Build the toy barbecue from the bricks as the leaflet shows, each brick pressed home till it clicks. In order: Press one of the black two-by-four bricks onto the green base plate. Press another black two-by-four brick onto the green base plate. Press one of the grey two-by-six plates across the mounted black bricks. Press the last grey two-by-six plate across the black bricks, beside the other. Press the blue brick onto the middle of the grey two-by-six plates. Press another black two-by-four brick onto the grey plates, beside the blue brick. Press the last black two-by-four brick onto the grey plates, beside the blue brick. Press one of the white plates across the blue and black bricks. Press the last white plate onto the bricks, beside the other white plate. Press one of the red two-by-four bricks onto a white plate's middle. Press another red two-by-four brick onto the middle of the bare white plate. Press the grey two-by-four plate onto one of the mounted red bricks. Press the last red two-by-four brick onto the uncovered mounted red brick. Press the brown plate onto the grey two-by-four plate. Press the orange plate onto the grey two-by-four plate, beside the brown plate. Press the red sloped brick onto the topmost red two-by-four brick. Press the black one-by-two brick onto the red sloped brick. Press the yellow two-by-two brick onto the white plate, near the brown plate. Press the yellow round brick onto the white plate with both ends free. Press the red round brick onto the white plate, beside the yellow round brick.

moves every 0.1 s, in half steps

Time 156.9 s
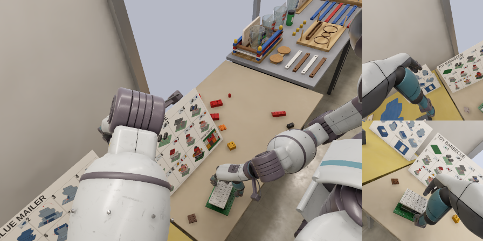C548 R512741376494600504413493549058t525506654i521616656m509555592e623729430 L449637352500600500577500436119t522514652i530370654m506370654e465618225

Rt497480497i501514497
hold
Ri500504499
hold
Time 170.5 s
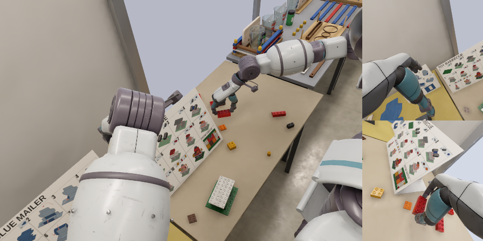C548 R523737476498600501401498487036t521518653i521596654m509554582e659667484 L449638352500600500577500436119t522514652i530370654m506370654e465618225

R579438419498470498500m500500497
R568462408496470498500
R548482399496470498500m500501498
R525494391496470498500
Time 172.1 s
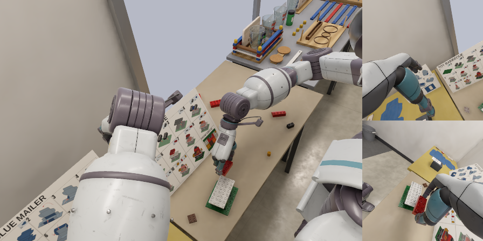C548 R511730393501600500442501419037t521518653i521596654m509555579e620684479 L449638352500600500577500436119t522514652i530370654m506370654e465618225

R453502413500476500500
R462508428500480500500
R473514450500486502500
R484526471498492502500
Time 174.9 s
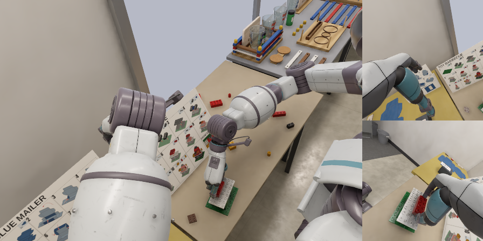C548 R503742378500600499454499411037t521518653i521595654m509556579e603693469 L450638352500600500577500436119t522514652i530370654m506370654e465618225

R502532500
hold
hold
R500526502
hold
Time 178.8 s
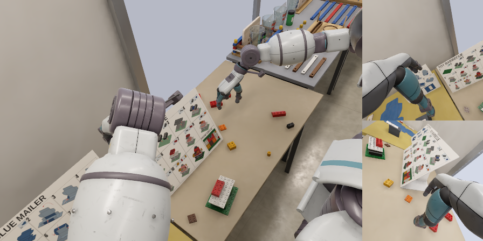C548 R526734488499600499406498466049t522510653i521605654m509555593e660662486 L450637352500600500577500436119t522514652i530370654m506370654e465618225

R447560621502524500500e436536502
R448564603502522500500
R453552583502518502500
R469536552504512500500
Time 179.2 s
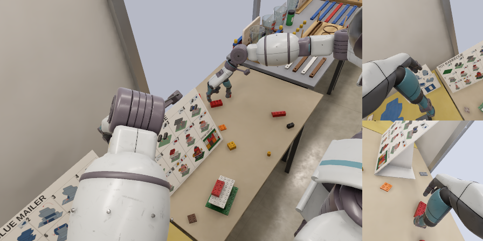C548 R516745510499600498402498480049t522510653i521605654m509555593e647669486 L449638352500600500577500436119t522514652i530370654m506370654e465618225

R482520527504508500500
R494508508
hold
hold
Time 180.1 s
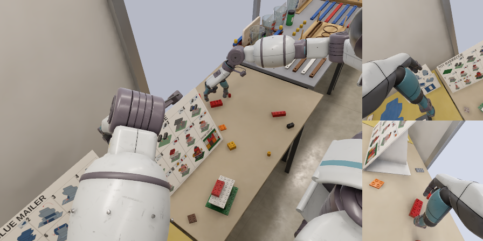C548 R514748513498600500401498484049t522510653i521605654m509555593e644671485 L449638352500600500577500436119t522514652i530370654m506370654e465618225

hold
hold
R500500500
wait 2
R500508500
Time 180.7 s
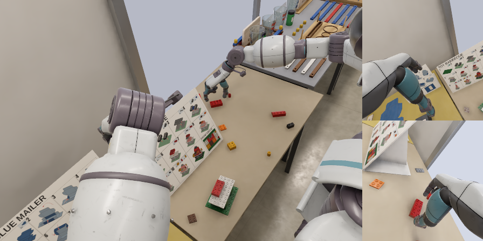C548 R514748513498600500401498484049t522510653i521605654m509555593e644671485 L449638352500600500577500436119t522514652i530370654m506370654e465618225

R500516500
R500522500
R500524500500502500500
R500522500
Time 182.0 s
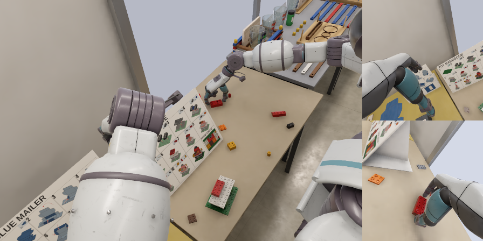C548 R514755513498600500401498485043t522514653i521600654m509555593e643674484 L449638352500600500577500436119t522514652i530370654m506370654e465618225

Rt500504500i500495500
Rt500504500i500495500
Rt499500500i500499500
Rt500507500i501493500m500500498
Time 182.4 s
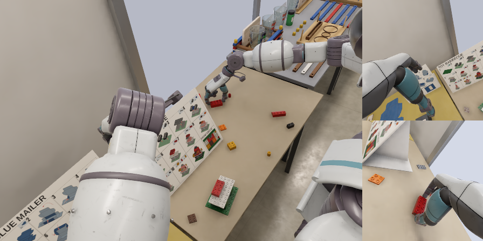C548 R514755513498600500401498485039t521516653i521597654m509555593e643674484 L449638352500600500577500436119t522514652i530370654m506370654e465618225

Rt501514499i502486499m500499496
Rt501519498i502482498
Rm500500496
Rt501521497i502481497m500500496
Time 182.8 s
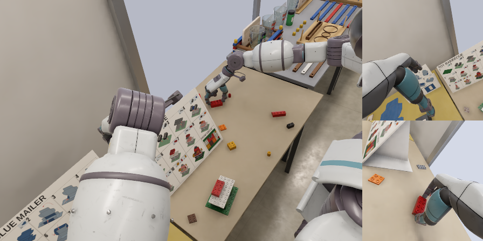C548 R514755513498600500401498485037t521518653i521595655m509554588e643674484 L449638352500600500577500436119t522514652i530370654m506370654e465618225

Rm500500496
Rm500500496
Rt502520497m500500496
hold
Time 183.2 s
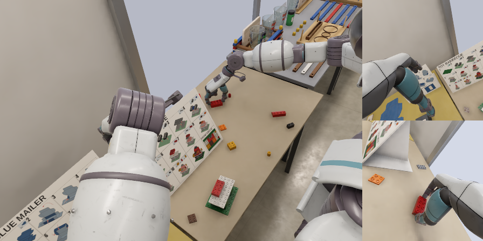C548 R514755513498600500401498485036t521518653i521596654m509554583e643674484 L449638352500600500577500436119t522514652i530370654m506370654e465618225

R500498498m500500496
R502494494
R505478480500496500500
R510456461500492500500m500502499
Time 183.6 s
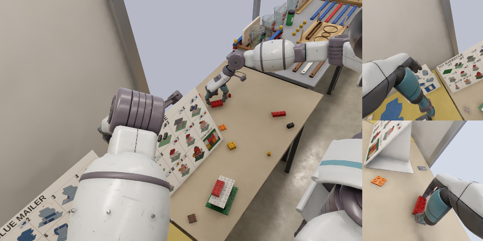C548 R514753511498600500401498483036t522518653i521596655m509554579e644673484 L449638352500600500577500436119t522514652i530370654m506370654e465618225

R520430437500488500500e543462511
R533414414500484500500e555450511
R544410400498480500500
R548418393498478500500
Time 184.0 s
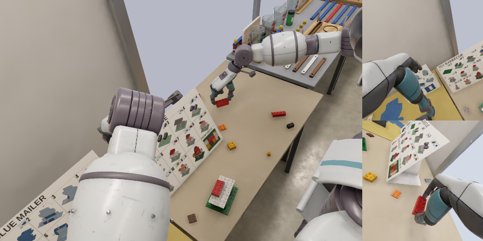C548 R521736493498600500404498472037t522518653i521596655m509556579e655665486 L449637352500600500577500436119t522514652i530370654m506370654e465618225

R551442391496478498500
R551466391498478498500
R549486389496478498500
R545496386496478500500e532486494
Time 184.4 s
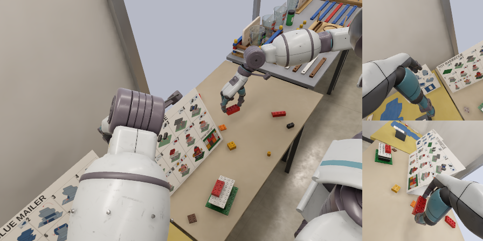C548 R531730471499600500409499458037t522518653i521596655m509556579e665660485 L449638352500600500577500436119t522514652i530370654m506370654e465618225

R537500384496478500500e520494495
R527500383498478500500e506500496
R517502381498478498500
R507500380498478498500
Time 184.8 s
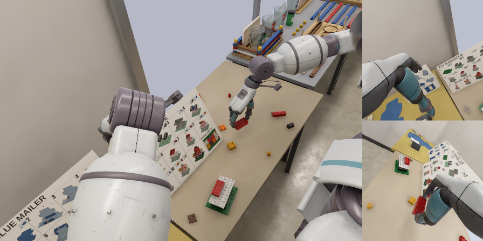C548 R536729448499600500416499445037t522518653i521596655m509556579e667659484 L449637352500600500577500436119t522514652i530370654m506370654e465618225

R497502380498478498500
R489502381498478500500
R479500383498478500500
R473500384500478500500
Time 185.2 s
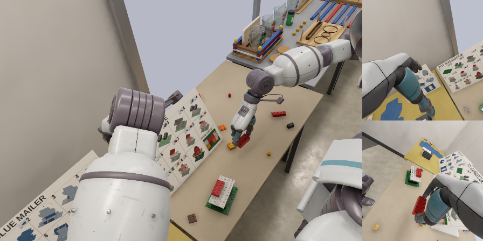C548 R534730424499600499426499433037t522518653i521596655m509556579e659667484 L449638352500600500577500436119t522514652i530370654m506370654e465618225

R465498384500478500500e410552497
R461500385498478500500e400552494
R455498389498480498500e393552488
R450500391500480500500e387552479
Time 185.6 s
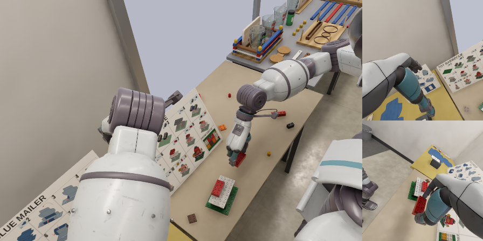C548 R526730401500600499436499423037t522518653i521596655m509556579e639678482 L449638352500600500577500436119t522514652i530370654m506370654e465618225

R448498393500478500500
R448502395500478500500
R447500407500480500500
R455506421500484500500
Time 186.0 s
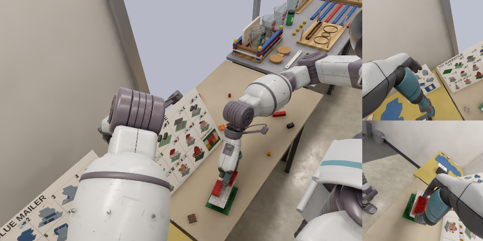C548 R515730381501600499448500414037t522518653i521596655m509556579e615687476 L449638352500600500577500436119t522514652i530370654m506370654e465618225

R467514444498488500500
R480526467
R491534483500498502500
R498538494
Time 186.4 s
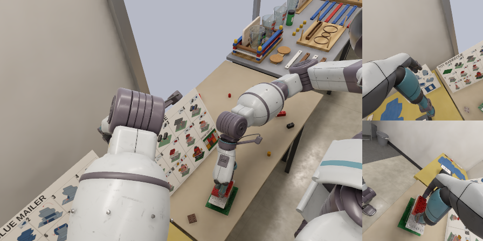C548 R511735374501600499452500412037t522518653i521596655m509556579e606692471 L449638352500600500577500436119t522514652i530370654m506370654e465618225

R500532498
R500520502
R500510502
hold
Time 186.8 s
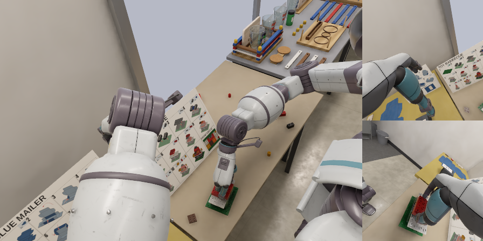C548 R511739375500600499452500412037t522518653i521596655m509556579e608693470 L449638352500600500577500436119t522514652i530370654m506370654e465618225

hold
hold
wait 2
R496500500498498502500
R494500502498496502500
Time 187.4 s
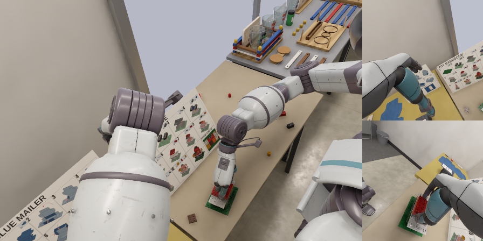C548 R511739375499600498452498412037t522518653i521596655m509556579e608693470 L449638352500600500577500436119t522514652i530370654m506370654e465618225

hold
R498502500
R500504500
R500506500
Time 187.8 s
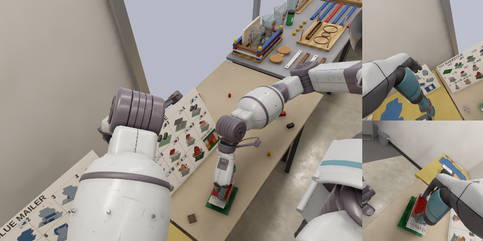C548 R510740375499600498453498412037t522518653i521596655m509556579e608693470 L449638352500600500577500436119t522514652i530370654m506370654e465618225

hold
R500504500
hold
hold
hold
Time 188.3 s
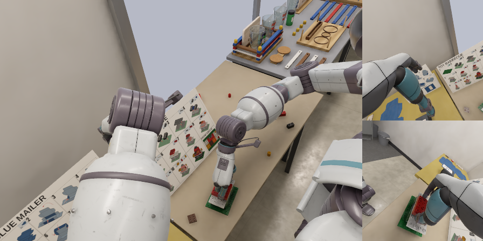C548 R510740375499600498453498412037t522518653i521596654m509556579e608694470 L449638352500600500577500436119t522514652i530370654m506370654e465618225

R500510500t502529494i504471494
R500516500t502536492i505465491
R500520500t503537492i506464491
R500526500
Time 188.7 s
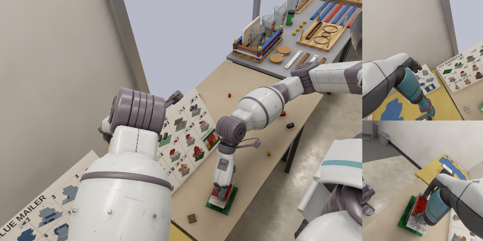C548 R510741375499600498453498412037t522518653i522595654m509556579e608694470 L450637352500600500577500436119t522514652i530370654m506370654e465618225

R500532500
R500532498
R502532500
R502526500
hold
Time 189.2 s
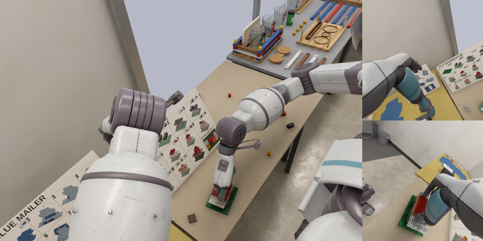C548 R510742375499600499453499412037t522518653i522595654m509556579e608694470 L450638352500600500577500436119t522514652i530370654m506370654e465618225

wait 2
R502520500
R502514500
R500510500
R500504500t502529495i503473495
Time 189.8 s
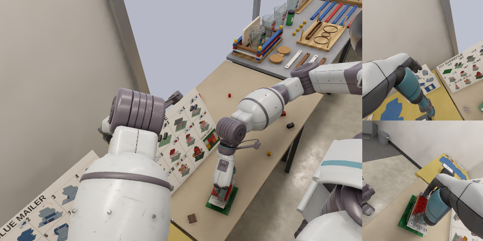C548 R510742375499600499453498412037t522518653i522595654m509556579e608695470 L449638352500600500577500436119t522514652i530370654m506370654e465618225

R502500500t501510499i501491499
R502494500t500499500i500501500
hold
Rt500499500
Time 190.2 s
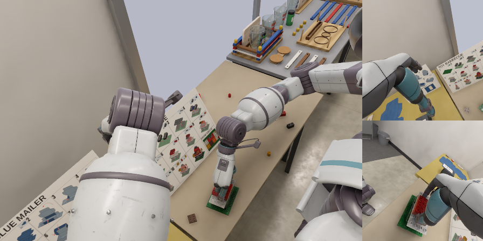C548 R510741375499600498453498412040t522516653i522597655m509556579e608694470 L449637352500600500577500436119t522514652i530370654m506370654e465618225

R500498500i501500500
Rt500498500i500502500
R500492500t500494500i500507500m500499504
R500490500i499507500m500500507
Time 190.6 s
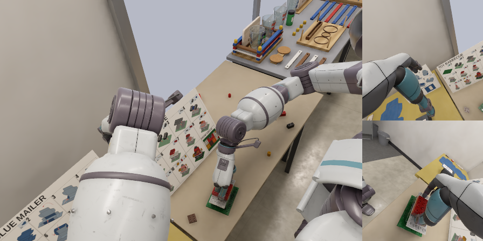C548 R510741375499600498453498412044t522514653i522600655m509556580e608694470 L449637352500600500577500436119t522514652i530370654m506370654e465618225

R500486500t499497500m500500507
R500486500m500500507
Rt500501500m500499506
Rm500499506
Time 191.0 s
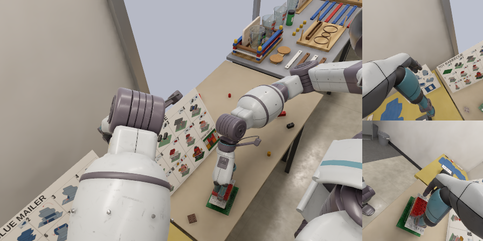C548 R510738375499600498453498412049t521510653i522605655m509555589e607693471 L449637352500600500577500436119t522514652i530370654m506370654e465618225

hold
hold
hold
Rt500498500i500504500
Rt500490501i500512501
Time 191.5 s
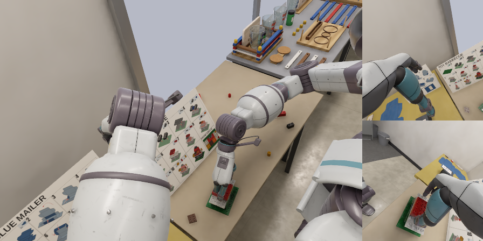C548 R510738375499600498453498412049t521511653i522605655m509555593e607693471 L449637352500600500577500436119t522514652i530370654m506370654e465618225

Rt500481500i500518500
Rt500480499i500516499
Rt500485497i500513497
Rt500493498i500507498
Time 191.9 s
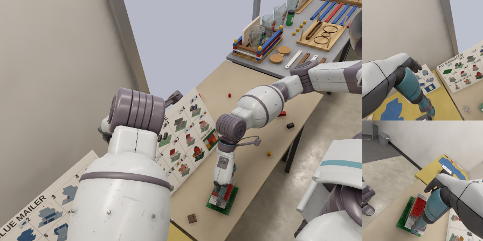C548 R510738375499600498453498412080t521489653i522626654m509555593e607693471 L449637352500600500577500436119t522514652i530370654m506370654e465618225

hold
hold
hold
R498498502t500507502i500498501
R496492506t500510502i500495502
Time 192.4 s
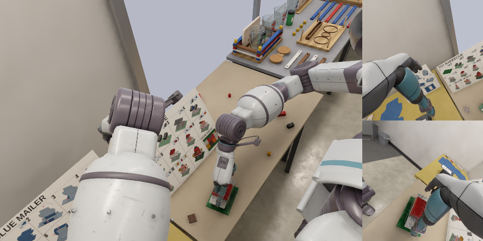C548 R510738375499600498453498412082t521490653i521629653m509555593e607693471 L449638352500600500577500436119t522514652i530370654m506370654e465618225

R491476519t500513501i500492502
R484460535500500502500t500512500i500491501
R475440557500502502500t500509499i500490500e494456530
R466422574t500509500i500490500
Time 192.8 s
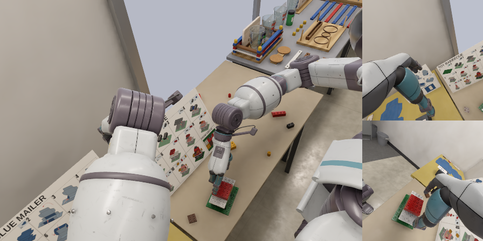C548 R506728383498600499453498412060t522504653i522616655m509555593e607688474 L449638352500600500577500436119t522514652i530370654m506370654e465618225

R459406588502502500500t500509500i500490500
R456400592502502502500t500509496i500490500
R454398593t501511488i500489494
R454396593502502500500t502510484i501489488
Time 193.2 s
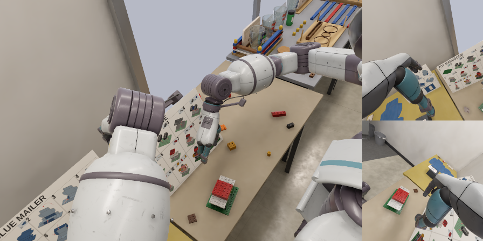C548 R498708402497600499452498412040t522518646i522601652m509555593e605676481 L449638352500600500577500436119t522514652i530370654m506370654e465618225

R454396595502502500500t502507486i502490483
R454396595502502502500t501504490i502491486
R454404595502502502500t501504495i502497492e481438519
R454412595502504502500i500501501
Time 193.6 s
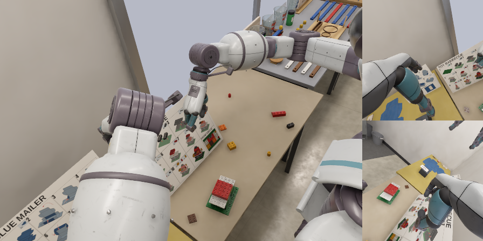C548 R489688421496600500451498413028t524524634i525592635m509555593e601664485 L449637352500600500577500436119t522514652i530370654m506370654e465618225

R454430595t500506499i500499501m500500499
R454450593504502500500t500499500i500499499m499500500
R454472593504502502500t500498502i500500499
R452490593t500503499i501495497m500500498
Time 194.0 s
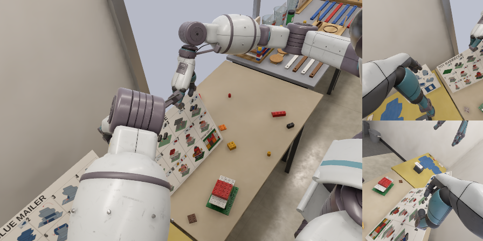C548 R479679440494600501449498414028t524525634i524592636m508555592e597657487 L449638352500600500577500436119t522514652i530370654m506370654e465618225

R454508595502504502500t500500499i500499499m500500501e482486499
R454518593504504502500t500500499
R456530594
R454544593504502502500
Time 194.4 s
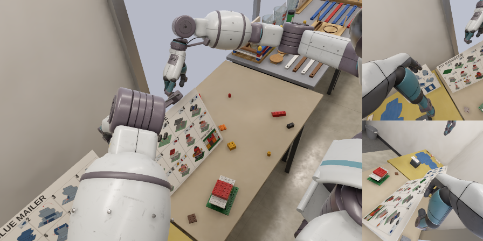C548 R470683459494600502448499415026t524526633i525590635m508554593e592655486 L449638352500600500577500436119t522514652i530370654m506370654e465618225

R454558595504502502500
R454570593504502502500
R457584588504502502500e465512484
R461592582504502502500e463514480
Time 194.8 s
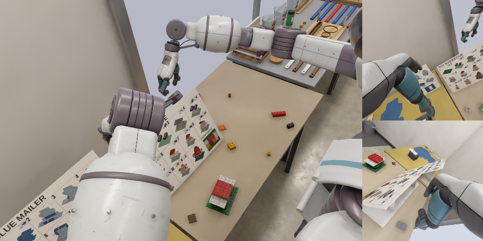C548 R461697478493600503447499415026t524526633i525590635m508554593e585657482 L449638352500600500577500436119t522514652i530370654m506370654e465618225

R470602566504502502500e467522478
R475602549504502502500e471528474
R484608529504502502500e479534477
R493608514
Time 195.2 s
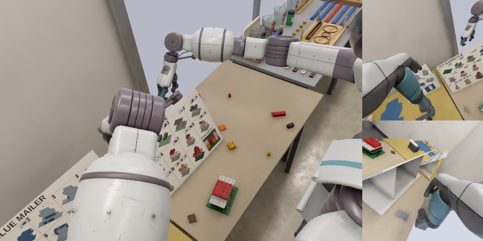C548 R457717487492600504446499416026t524526633i525590635m508554593e578662477 L449638352500600500577500436119t522514652i530370654m506370654e465618225

R498608504
R500608500
R500600500
R500592498
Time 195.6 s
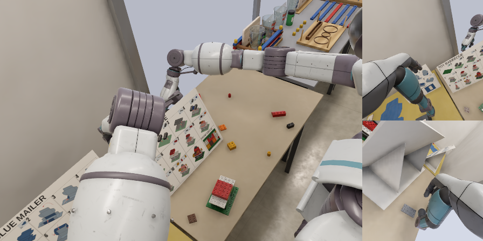C548 R457738487492600504446499416026t524526633i525590635m508554593e576670472 L449637352500600500577500436119t522514652i530370654m506370654e465618225

R500582498e487524479
R500570498
R500554500
R500546500
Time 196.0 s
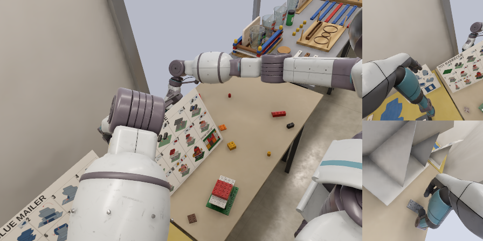C548 R457752487492600505446499416026t524526633i525590635m508554593e573675468 L449638352500600500577500436119t522514652i530370654m506370654e465618225

R498530500
R500520500
R502510500
R502506500
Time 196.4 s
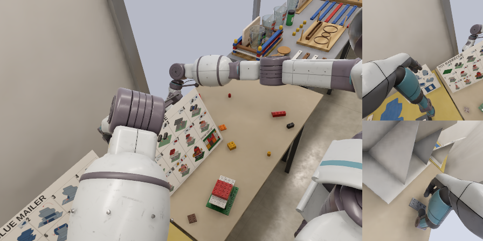C548 R457755487492600505446500416026t524526633i525590635m508555593e571677466 L449638352500600500577500436119t522514652i530370654m506370654e465618225

hold
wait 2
R498508500
R500516500500502500500
R500524500500504500500
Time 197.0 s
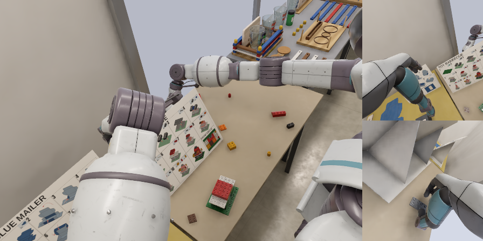C548 R457757487492600505446500416026t524526633i525590635m508554593e571677465 L449638352500600500577500436119t522514652i530370654m506370654e465618225

R500526500500504500500
R498524498500504500500
R500522498
R500516500
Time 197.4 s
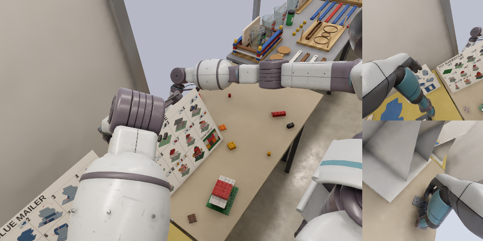C548 R457762487492600505443500418026t524526633i525590635m508554593e570679464 L449638352500600500577500436119t522514652i530370654m506370654e465618225

R500510502
hold
R500502500
hold
Rt500503500i500497501
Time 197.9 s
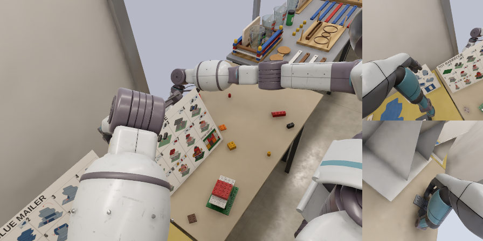C548 R457763487492600505443500418026t524526633i525590634m508555593e569679463 L449638352500600500577500436119t522514652i530370654m506370654e465618225

Rt500505500i500496501
hold
Rt500503500i501495500
R500504502t500502500i501495500
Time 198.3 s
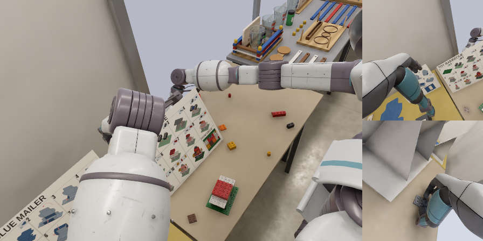C548 R457763487492600505443499418018t524531633i525585635m508554593e569679463 L449638352500600500577500436119t522514652i530370654m506370654e465618225

Rt500502500i501495500
Rt500502500i500496501
Rt500503500i500496501
Rt500503500i500496501
Rt500499500i500499500
